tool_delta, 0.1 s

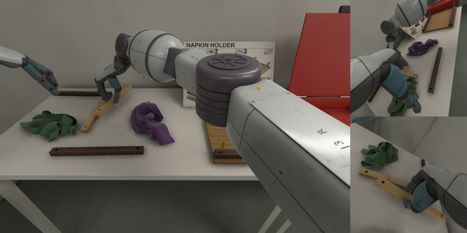R -284 374 663, 0 100 0, -97 0 26, 18, tips 21 39 153, 30 77 154, 6 78 154. L -418 228 409, 1 100 -1, -71 0 -71, 119, tips 22 14 152, 30 -130 154, 6 -130 154. Base. Head 0 35. Camera 432, 0 58 81, 100 0 0

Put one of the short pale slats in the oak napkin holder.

R501495448500500503485t503527490i499481493m500490496 L500500500 E500500
